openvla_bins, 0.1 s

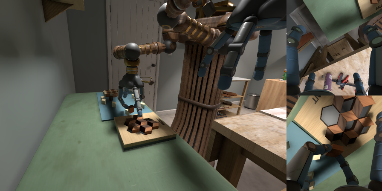R -66 56 720, -4 95 30, -92 8 -37, 26, tips 0 -23 179, 137 0 165, 0 23 178, -137 0 164. L 245 -43 315, -4 95 30, -59 -26 76, 195, tips 0 110 179, 110 0 179, 0 -110 179, -110 0 179. Base. Camera 377, 4 -95 -30

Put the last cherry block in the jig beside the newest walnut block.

139 130 125 128 141 133 14 128 128 128 128 128 128 128 128 128 128 128 128 128 128 128 128 128 128 255 128 128 128 128 128 128 128 128 128 128 128 128 128 128 128
